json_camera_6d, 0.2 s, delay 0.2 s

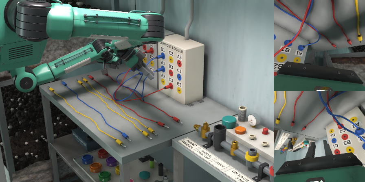R 61 -70 1979, 72 65 23, 9 -42 90, 28. L -113 -125 2271, 24 35 91, -95 -11 29, 28. Base. Camera 1800, -3 -91 -42
{"right": {"position": [0.061, -0.070, 1.979], "rotation": [-0.684, 0.632, 0.365, 0.094, -0.419, 0.903], "gripper": 0.028}, "left": {"position": [-0.113, -0.125, 2.271], "rotation": [-0.198, 0.931, -0.306, -0.950, -0.106, 0.293], "gripper": 0.028}, "base": [0.000, 0.000, 0.000]}

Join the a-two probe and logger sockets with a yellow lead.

{"right": {"position": [0.052, -0.014, 1.930], "rotation": [-0.636, 0.544, 0.548, 0.380, -0.398, 0.835], "gripper": 0.028}, "left": {"position": [-0.166, -0.127, 2.278], "rotation": [0.007, 0.941, -0.339, -1.000, 0.016, 0.023], "gripper": 0.028}, "base": [0.000, 0.000, 0.000]}
